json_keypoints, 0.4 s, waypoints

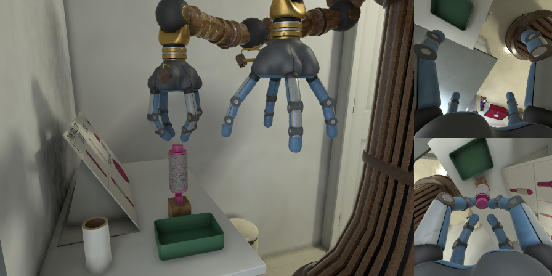R 746 254 245, 0 0 -100, 59 -81 0, 41, tips 0 -33 178, 27 0 178, 0 27 178, -27 0 178. L 521 389 279, 1 0 -100, -5 -100 0, 195, tips 0 110 179, 110 0 179, 0 -110 179, -110 0 179. Camera 698 944 394, -4 -97 -23, -100 4 0
{"right": {"points": [746.0, 254.4, 365.5, 727.6, 278.9, 245.5, 763.5, 230.1, 245.4], "thumb": [0.0, -33.4, 178.2], "index": [26.8, 0.0, 178.0], "middle": [0.0, 26.8, 178.0], "ring": [-26.8, 0.0, 178.0]}, "left": {"points": [520.6, 389.7, 399.3, 516.0, 281.8, 279.5, 526.8, 496.9, 279.0], "thumb": [0.0, 109.8, 178.8], "index": [109.9, 0.0, 178.8], "middle": [0.0, -109.9, 178.8], "ring": [-109.8, 0.0, 178.8]}}

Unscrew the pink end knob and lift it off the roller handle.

{"right": {"points": [745.7, 254.7, 363.3, 729.2, 277.0, 243.3, 762.4, 232.1, 243.3], "thumb": [0.0, -28.3, 177.9], "index": [24.3, 0.0, 177.4], "middle": [0.0, 24.3, 177.4], "ring": [-24.3, 0.0, 177.4]}, "left": {"points": [520.4, 389.9, 399.2, 515.7, 282.0, 279.4, 526.7, 497.1, 278.9]}}
